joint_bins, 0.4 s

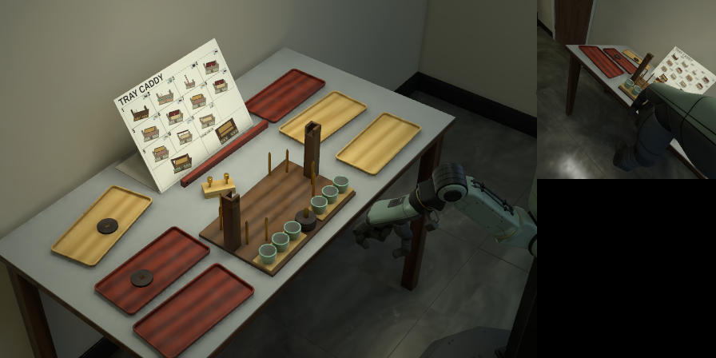R joints 9 -10 144 -16 -99 28, 440 -90 138, 8 7 -99, 74 -67 2, 36, tips 20 18 136, 21 94 137, 8 53 89, -13 48 80. Torso joints 645. Base. Camera 1158 1080 1524, -26 -71 -65, -94 35 0

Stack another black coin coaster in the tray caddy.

128 128 129 128 128 128 79 128 128 128 128 128 128 128 128 128 128 128 128 128 212 128 129
